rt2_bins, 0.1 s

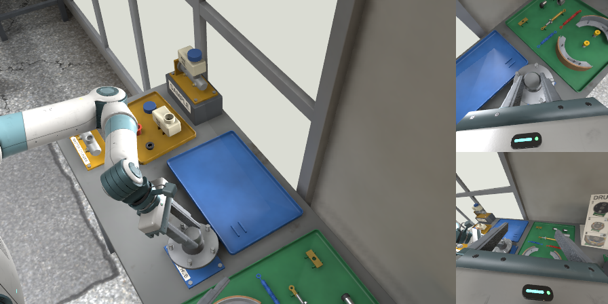R 486 -371 351, 79 44 -43, 30 -89 -35, 128. L 521 -63 123, 46 -31 -83, -56 -83 0, 44. Camera 301 -598 1130, 33 55 -77, 87 -50 1

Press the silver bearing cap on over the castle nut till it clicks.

0 128 128 128 128 128 128 0 128 128 129 128 128 128 187
